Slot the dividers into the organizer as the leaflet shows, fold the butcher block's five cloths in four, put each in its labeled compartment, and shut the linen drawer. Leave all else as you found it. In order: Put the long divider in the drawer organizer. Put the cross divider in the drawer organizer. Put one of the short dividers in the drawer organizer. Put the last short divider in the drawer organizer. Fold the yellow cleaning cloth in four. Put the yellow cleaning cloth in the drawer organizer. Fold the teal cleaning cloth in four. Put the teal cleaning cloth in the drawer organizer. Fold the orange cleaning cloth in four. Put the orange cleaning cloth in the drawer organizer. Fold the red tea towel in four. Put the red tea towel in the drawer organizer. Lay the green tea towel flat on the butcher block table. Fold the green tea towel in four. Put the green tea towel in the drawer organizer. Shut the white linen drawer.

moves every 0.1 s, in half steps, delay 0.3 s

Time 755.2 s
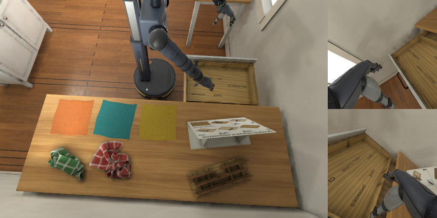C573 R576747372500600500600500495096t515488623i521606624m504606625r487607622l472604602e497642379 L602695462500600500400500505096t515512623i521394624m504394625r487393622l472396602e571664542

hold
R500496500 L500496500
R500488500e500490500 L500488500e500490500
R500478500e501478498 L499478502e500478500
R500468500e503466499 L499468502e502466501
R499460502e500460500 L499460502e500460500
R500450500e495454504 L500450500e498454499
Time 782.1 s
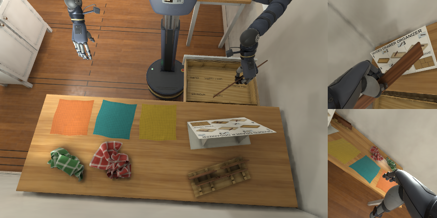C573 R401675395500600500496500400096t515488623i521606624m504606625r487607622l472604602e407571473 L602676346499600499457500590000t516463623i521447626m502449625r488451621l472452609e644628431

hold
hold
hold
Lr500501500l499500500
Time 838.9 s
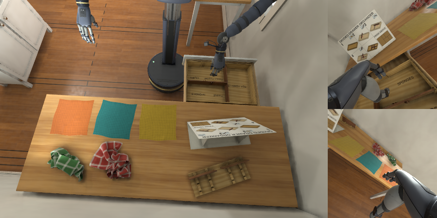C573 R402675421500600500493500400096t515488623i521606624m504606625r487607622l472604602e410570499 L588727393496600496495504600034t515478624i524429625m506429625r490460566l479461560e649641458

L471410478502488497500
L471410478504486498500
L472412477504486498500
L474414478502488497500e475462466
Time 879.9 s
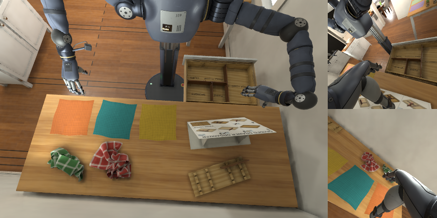C573 R399675333500600500496500400096t515488623i521606624m504606625r487607622l472604602e405570412 L622680314500600500567500425096t515512623i521394624m504393625r487393622l473399604e641625370

B571500500
B569500500
B567500499
B563500499
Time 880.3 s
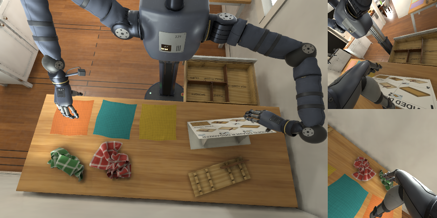C573 R397676306500600500496500400096t515488623i521606624m504606625r487607622l472604602e404570389 L621680286500600500566500425096t515512623i521394624m504393625r488393622l473399604e640625346

B559500500
B554500500
B549500499
B542500499
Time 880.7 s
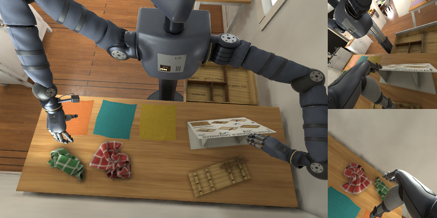C573 R396676278500600500495500400096t515488623i521606624m504606625r487607622l472604602e402570360 L619680258500600500566500425096t515512623i521394624m504393625r487393622l473399604e638625317

B536500500
B529500500
B522500500
B514500500
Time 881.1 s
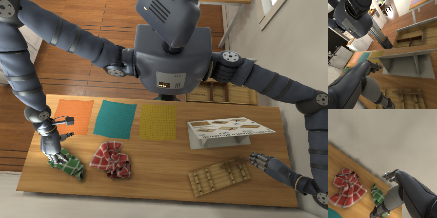C573 R395676258500600500495500400096t515488623i521606624m504606625r487607622l472604602e401570339 L618680238500600500566500425096t515512623i521394624m504393625r487393622l473399604e637625296

hold
hold
hold
hold
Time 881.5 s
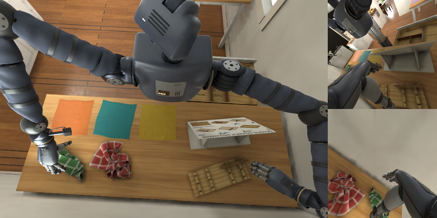C573 R394676249500600500495500400096t515488623i521606624m504606625r487607622l472604602e401570329 L618680229500600500566500425096t515512623i521394624m504393625r487393622l473399604e637625286

hold
hold
hold
hold
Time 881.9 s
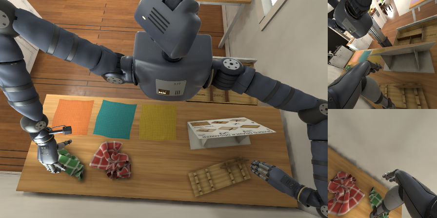C573 R395675251500600500495500400096t515488623i521606624m504606625r487607622l472604602e401570329 L618680231500600500566500425096t515512623i521394624m504393625r487393622l473399604e637625285

hold
hold
L501508503500504500500t500493502i500502501m500503500r500503500l499503502
L501520506500510500500t500485501i500511501m500511500r500511500l499510505
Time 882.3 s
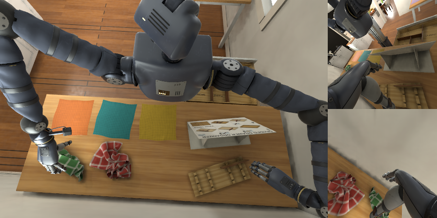C573 R395675250500600500495500400096t515488623i521606624m504606625r487607622l472604602e401570329 L618680230500600500566500425096t515512623i521394624m504393625r488393622l473399604e637625286

L502532508500516500500t500484501i500511501m500512500r500512500l500511505
L502538511500520500500t500489500i500512500m500512500r500511500l500510503
L502548516500524500500t500489500i500511500m500512500r500511500l500511501
L502556518500528500500t500487500i500512500m500512500r500511500l500511500
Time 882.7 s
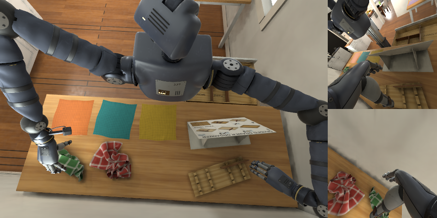C573 R395675250500600500495500400096t515488623i521606624m504606625r487607622l472604602e401570329 L618683231500600500563500422086t515502625i521402626m504400625r488400622l472405607e637625286

L504562519500532500500t500487500i500512500m500512500r500511500
L502566518500532500500t500490500i500512500m500512500r500512500l500502499e496510492
L502572516500528500500t500502500i500501500m500501500r500507500
L501576513500520500500t501492498i500505499m500503499r500507500l500503500
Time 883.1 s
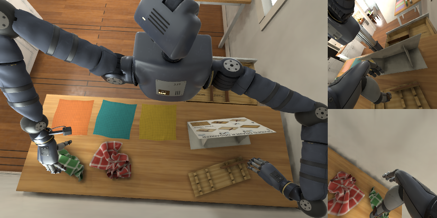C573 R395675250500600500495500400096t515488623i521606624m504606625r487607622l472604602e401570329 L618694234500600500547500412056t515487625i521416626m504415625r488414622l473420610e637628285

L502584508500512500500t500499500i500504500m500504500l500504500
L501590503500506500500t500496500m500505500r500504500
L502584501m500504500
L500572500t500489498i500505499e483524479
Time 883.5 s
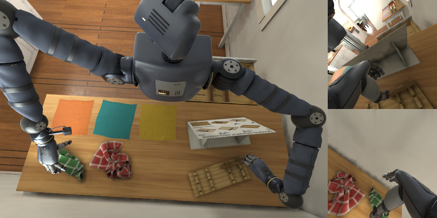C573 R394675250500600500495500400096t515488623i521606624m504606625r487607622l472604602e401571329 L619710238500600500530500405042t515480624i521424625m504422625r488424622l472423609e636632283

L499558502t499500500i500501500m500501500
L499544502t500502500m500501500
L499532502
L500520500i500499500
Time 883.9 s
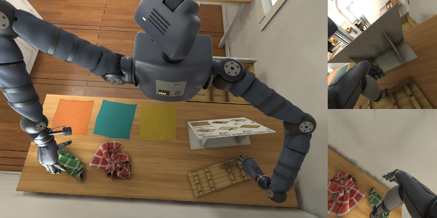C573 R395675250500600500495500400096t515488623i521606624m504606625r487607622l472604602e401570329 L619728238500600500528500404030t515474623i521430625m504427625r488427622l472425609e632640278

L500510500
hold
hold
hold
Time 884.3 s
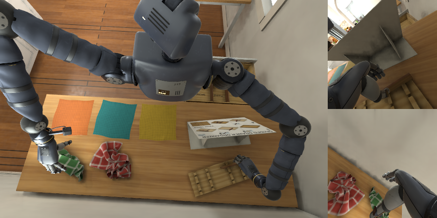C573 R395675250500600500495500400096t515488623i521606624m504606625r487607622l472604602e401570329 L619733238500600500528500404036t515479624i521428625m504428625r488427622l472425609e630642277

L497512501
L496526499
L492540497
L489544498
L493548500
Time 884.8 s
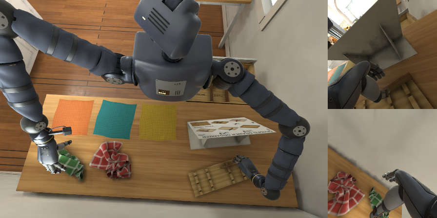C573 R395675250500600500495500400096t515488623i521606624m504606625r487607622l472604602e401570329 L618735238500600500528500404036t515479624i521428625m504428625r488427622l472425609e630643276

L496548499
L497542501
L500532500
L500522500e489510491
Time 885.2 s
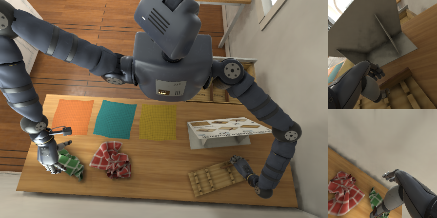C573 R395675250500600500495500400096t515488623i521606624m504606625r487607622l472604602e401570329 L617745237500600500528500404036t515479624i521428625m504428625r488427622l472425609e626649274

L500514500
L500506500
hold
hold
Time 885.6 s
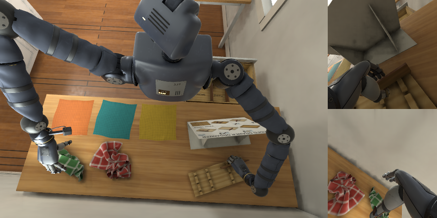C573 R395676250500600500495500400096t515488623i521606624m504606625r487607622l472604602e401570329 L617751237500600500528500404036t515479624i521428625m504428625r488427622l472425609e623653272

L500500500
Lt500496500i500504500m500504500r500505500l500504500
Li500505500m500505500r500506500l500505500
Lt500496500i500505500m500505500r500506500l500505500
Lt500496500i500505500m500505500r500506500l500505500
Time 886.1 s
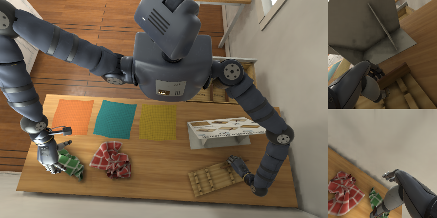C573 R395675250500600500495500400096t515488623i521606624m504606625r487607622l472604602e401571329 L617752237500600500528500404036t515479624i521428625m504428625r488427622l472425609e623654271

Li500505500m500505500r500506500l500505500
Lt500497500i500505500m500505500r500506500l500505500
Lt500496500i500505500m500505500r500506500l500505500
Li500505500m500505500r500506500l500505500
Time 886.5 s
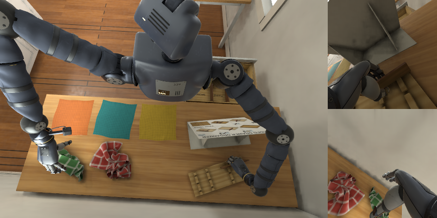C573 R395675250500600500495500400096t515488623i521606624m504606625r487607622l472604602e401571329 L617752237500600500528500404026t515474624i521434625m504433625r488434622l472431609e623654271

Lt500496500i500505500m500505500r500506500l500505500
Lt500496500i500506500m500505500r500506499l500505500
Lt500496500i500506500m500505500r500505499l500505500
Lt499496500i500506500m500505500l501505500
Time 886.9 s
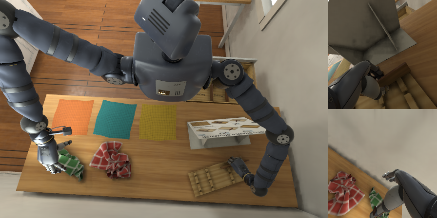C573 R395675250500600500495500400096t515488623i521606624m504606625r487607622l472604602e401571329 L617752237500600500528500404014t515470624i521441626m504440625r488443622l472438609e623654271

Lt499495500i500505500m500505500r500502500l501505500
Lt500496499i500502499m500500499r500501500l500506500
Lt501490496i499505497m500501498l500504500
Lt502484494i499508496m500502498r500503499
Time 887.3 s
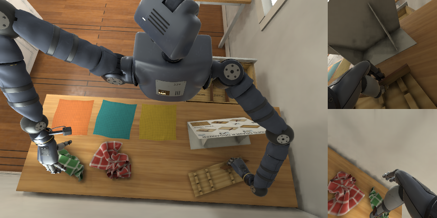C573 R395675250500600500495500400096t515488623i521606624m504606625r487607622l472604602e401571329 L617752237500600500528500404005t515466624i521447626m504446625r487448622l472444609e623654271

Lt502484494
Li500509497m500504499l500501500
Lr501504498l500502500
Li499509496
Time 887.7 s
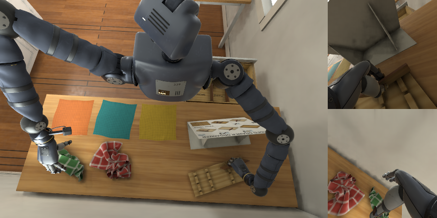C573 R395675250500600500495500400096t515488623i521606624m504606625r487607622l472604602e401571329 L617752237500600500528500404002t515464624i521448625m504447624r487448622l472449609e623654271

hold
Lt501484495
hold
hold
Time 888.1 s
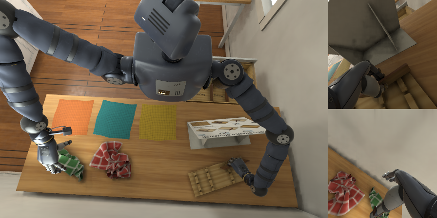C573 R395675250500600500495500400096t515488623i521606624m504606625r487607622l472604602e401571329 L617752237500600500528500404002t515464624i521448625m504448625r487448622l472450610e623654271

L500486500
L500472500
L500458500
L500450500
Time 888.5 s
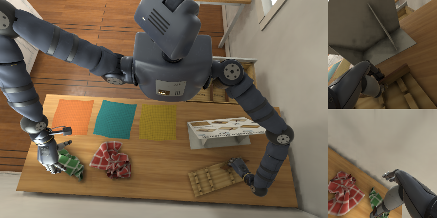C573 R395675250500600500495500400096t515488623i521606624m504606625r487607622l472604602e401571329 L617752237500600500528500404002t515464624i520448625m504448625r487448622l472450610e623653271

L500440500
L500432500e522462515
L499424502e522456517
L499418502502496501500e521454519
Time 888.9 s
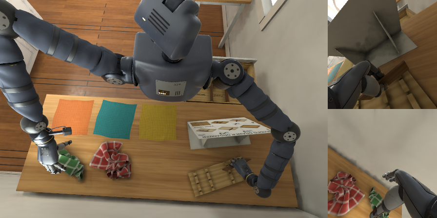C573 R395675250500600500495500400096t515488623i521606624m504606625r487607622l472604602e401571329 L617742237500600500528500404001t516464624i520447625m504448625r488450621l472451609e628647274

L496412502502492501500
L491410503500486500500
L485414504500480500500
L482416505502474501500
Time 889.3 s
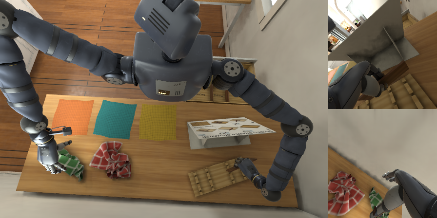C573 R395675250500600500495500400096t515488623i521606624m504606625r487607622l472604602e401570329 L617728237500600500529500404001t516463624i520447625m504448625r488450621l472451609e631640277

L479418505502470501500
L477420506500466500500
L477422506500466500500e516478530
L478426504500468500500e512476525
